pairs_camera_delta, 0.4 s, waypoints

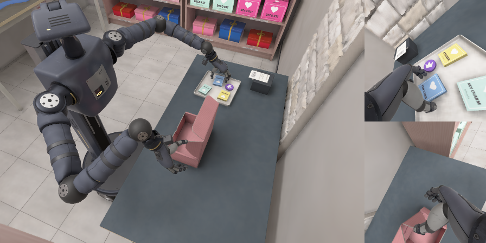R 7 125 828, 68 -3 74, -4 100 9, 81, tips 15 -1 124, 21 95 125, 4 95 125, -13 94 122, -28 95 107. L 238 -274 1411, 1 61 79, -94 -25 21, 77, tips 15 -1 124, 24 -92 125, 6 -93 125, -10 -40 66, -21 -39 60. Base. Camera 987, 1 -60 -80

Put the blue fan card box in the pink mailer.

R: position x=+0 y=+0 z=+0 grip=-1 thumb thumb_x=+0 thumb_y=+0 thumb_z=+0 index index_x=+0 index_y=-1 index_z=+0 middle middle_x=+0 middle_y=+0 middle_z=+0 ring ring_x=+0 ring_y=-1 ring_z=+0 little little_x=+0 little_y=+0 little_z=+0 | L: position x=-1 y=+8 z=+10 rotation rx=+0.1 ry=+0.0 rz=-0.1 grip=+1 thumb thumb_x=+0 thumb_y=+0 thumb_z=+0 index index_x=+0 index_y=+0 index_z=+0 middle middle_x=+0 middle_y=+0 middle_z=+0 ring ring_x=+0 ring_y=+0 ring_z=-1 little little_x=-1 little_y=+0 little_z=-1
